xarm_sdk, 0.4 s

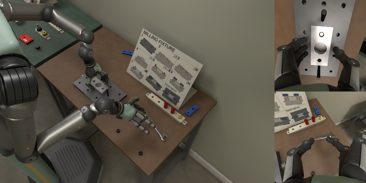R 491 -342 168, 73 -22 -65, -21 -97 9, 32, tips 0 -26 145, 23 99 133, 0 24 146, -23 99 132. L 420 22 64, 7 -19 -98, -98 -21 -2, 72, tips 0 45 145, 23 -44 147, 0 -44 147, -23 -44 147. Base. Camera 137 -819 1158, 33 49 -81, 83 -55 0
right.set_servo_cartesian([490.9, -341.8, 167.9, 171.8, -49.2, -6.1])
right.set_gripper_position(218)
right.move_thumb(0.0, -26.0, 144.8)
right.move_index(23.0, 98.7, 132.6)
right.move_middle(0.0, 24.0, 146.3)
right.move_ring(-23.0, 98.9, 132.4)
left.set_servo_cartesian([419.5, 21.9, 64.1, -178.6, -11.6, -78.0])
left.set_gripper_position(483)
left.move_thumb(0.0, 45.5, 144.9)
left.move_index(23.0, -43.8, 146.8)
left.move_middle(0.0, -43.9, 146.9)
left.move_ring(-23.0, -43.8, 146.6)
base.move(0.0, 0.0, 0.0)

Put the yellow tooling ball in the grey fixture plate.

right.set_servo_cartesian([560.3, -366.2, 150.3, 162.0, -46.3, 10.1])
right.set_gripper_position(0)
right.move_thumb(0.0, -15.9, 142.4)
right.move_index(23.0, 101.2, 130.6)
right.move_middle(0.0, 10.7, 142.8)
right.move_ring(-23.0, 100.7, 130.8)
left.set_servo_cartesian([423.4, 53.8, 102.2, -171.1, -19.1, -69.1])
left.set_gripper_position(486)
left.move_thumb(0.0, 45.8, 144.9)
left.move_index(23.0, -44.3, 146.8)
left.move_middle(0.0, -43.5, 147.0)
left.move_ring(-23.0, -44.2, 146.6)
base.move(0.0, -0.1, 0.0)
